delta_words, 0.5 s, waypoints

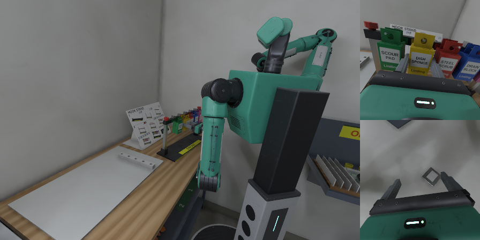R 614 57 1165, 69 58 44, -67 74 8, 110. L 83 393 1122, -83 -2 56, 56 0 83, 55. Base. Camera 608, 3 31 95, 100 -9 0

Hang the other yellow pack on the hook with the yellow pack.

R right 0 tipaway 0 L left 9 down 5 away 5 tipaway 0 close 2 B500500500
